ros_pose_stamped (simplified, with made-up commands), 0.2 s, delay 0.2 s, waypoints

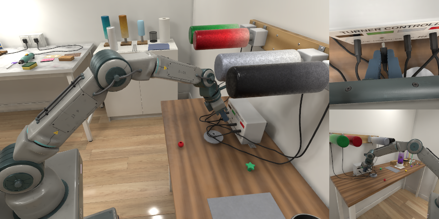R 800 64 840, 48 -13 -87, -26 -97 -1, 11. Camera 334 -501 1344, 27 79 -55, 94 -34 -3
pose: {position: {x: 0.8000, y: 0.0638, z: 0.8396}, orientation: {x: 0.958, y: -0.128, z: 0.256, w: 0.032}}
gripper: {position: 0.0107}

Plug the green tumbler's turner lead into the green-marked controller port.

pose: {position: {x: 0.7996, y: 0.0644, z: 0.8403}, orientation: {x: 0.958, y: -0.128, z: 0.256, w: 0.032}}
gripper: {position: 0.0000}
